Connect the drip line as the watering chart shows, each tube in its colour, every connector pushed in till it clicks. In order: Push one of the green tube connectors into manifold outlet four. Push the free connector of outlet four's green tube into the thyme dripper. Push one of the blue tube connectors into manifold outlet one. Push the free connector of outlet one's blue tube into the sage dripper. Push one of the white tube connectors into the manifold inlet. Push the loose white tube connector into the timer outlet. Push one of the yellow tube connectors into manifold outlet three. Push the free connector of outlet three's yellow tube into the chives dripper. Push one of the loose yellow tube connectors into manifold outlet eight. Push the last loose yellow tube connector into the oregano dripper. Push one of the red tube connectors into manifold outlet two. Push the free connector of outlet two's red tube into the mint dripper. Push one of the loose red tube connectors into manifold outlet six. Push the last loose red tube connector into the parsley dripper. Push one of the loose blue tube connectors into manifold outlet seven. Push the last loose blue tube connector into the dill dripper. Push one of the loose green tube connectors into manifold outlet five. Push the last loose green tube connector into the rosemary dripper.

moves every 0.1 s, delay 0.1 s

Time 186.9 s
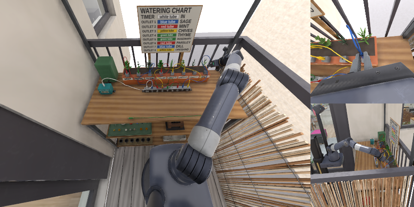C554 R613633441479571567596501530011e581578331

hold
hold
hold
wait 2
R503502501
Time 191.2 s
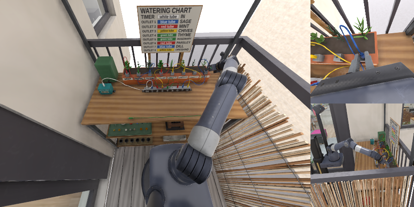C554 R613639441479571567595501530020e582579331

R501498497500500500506
R502494493
R502489486500501502500
R500483478499502505500
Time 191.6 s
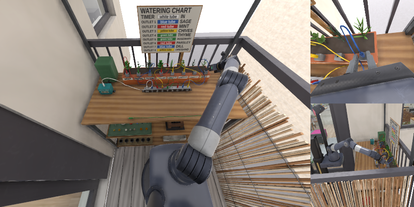C554 R613637439479571567596501530026e582575329

R490484469497502509500
R475492463495503513500
R462500460493505516500
R454505457491506518500
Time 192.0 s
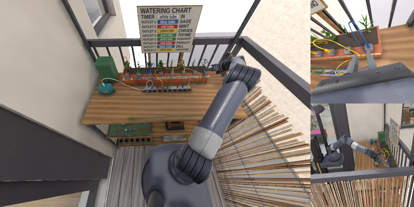C554 R604632423469570564595520523026e578560321

R449508456489506519500
R449508457489506519500
R448508457488506518500
R448509456487506518500
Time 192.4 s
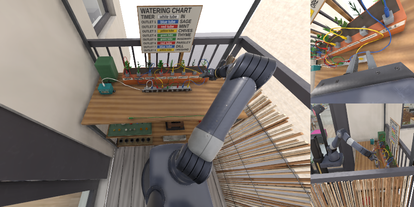C554 R585634406458570558589545511026e570548312

R448509456486506517500
R448509456485506516500
R448508457484507515500
R448509456483507515500
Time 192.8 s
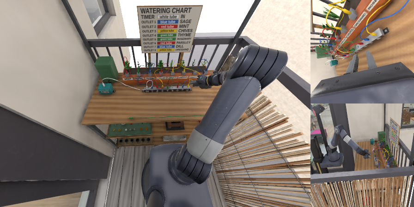C554 R563638388446569549575565491026e563540305

R447509457483507514500
R448509460482507513500
R444510464480508513500
R442512470478510513500
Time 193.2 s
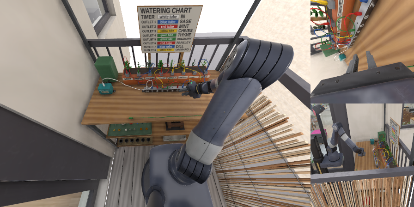C554 R537642368437568536556573461026e555535301

R440513474476511512500
R439514476475510511500
R438514478474511510500
R438514478474512508500
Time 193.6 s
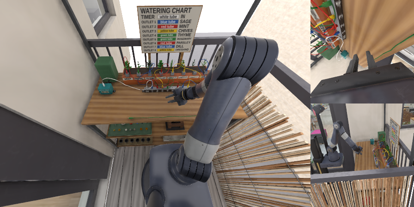C554 R511647358430568522536560428026e545535304

R438514478473512506500
R439514479473512504500
R440514479474511503500
R441516478476511501500
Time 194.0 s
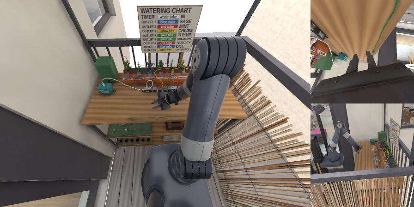C554 R488652350429569509520532407026e531537308

R447518479479510500500
R455521480484508500500
R468520485490506499500
R480515490494503499500
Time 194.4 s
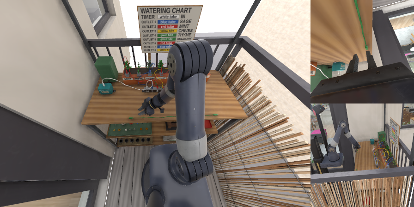C554 R465661340430571498506503400026e518542312

R490509494497501500500
hold
hold
hold
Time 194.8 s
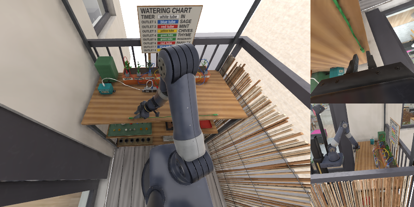C554 R463663339430571497505500400026e516543313

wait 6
R494505499500501500492
R486510499
R481515499
R482518499
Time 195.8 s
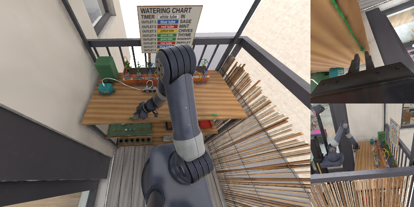C554 R457667339429571497504500400018e511546315

R489515499
R496510499
R500506499
hold
